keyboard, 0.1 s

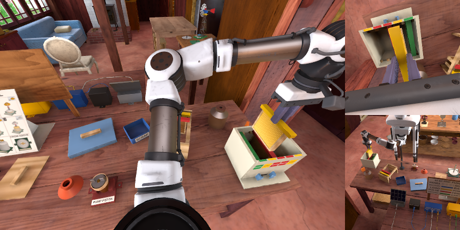R 338 312 299, 0 100 0, -99 0 -14, 18. Base. Camera 599, 0 70 71, 100 0 0

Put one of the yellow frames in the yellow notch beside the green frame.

> f2 x6
